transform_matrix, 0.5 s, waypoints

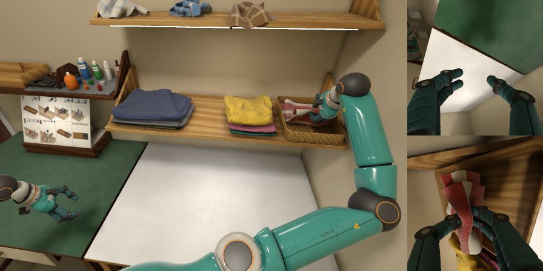R 411 -681 1202, 59 -29 -76, -68 33 -65, 5, tips 0 -28 144, 12 -5 144, -12 -5 144. L 477 209 966, 26 -42 -87, 97 11 23, 43, tips 0 30 146, 12 -30 146, -12 -29 146. Base. Camera -84 -97 1601, 76 -24 -60, -31 -95 -1
right matrix: -0.438 -0.681 0.586 0.411 -0.899 0.330 -0.289 -0.681 0.003 -0.654 -0.757 1.202; gripper: 0.005; thumb: 0.000 -0.028 0.144; index: 0.012 -0.005 0.144; middle: -0.012 -0.005 0.144
left matrix: -0.002 0.966 0.259 0.477 0.902 0.114 -0.417 0.209 -0.432 0.233 -0.871 0.966; gripper: 0.043; thumb: 0.000 0.030 0.146; index: 0.012 -0.030 0.146; middle: -0.012 -0.029 0.146
base: 0.000 0.000 0.000

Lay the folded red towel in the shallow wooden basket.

right matrix: -0.438 -0.729 0.526 0.403 -0.899 0.353 -0.258 -0.676 0.003 -0.586 -0.810 1.187; gripper: 0.000; thumb: 0.000 -0.003 0.135; index: 0.012 -0.020 0.134; middle: -0.012 -0.020 0.135
left matrix: -0.002 0.966 0.259 0.478 0.902 0.114 -0.417 0.209 -0.433 0.232 -0.871 0.965; gripper: 0.042; index: 0.012 -0.029 0.146
base: 0.000 0.000 0.001
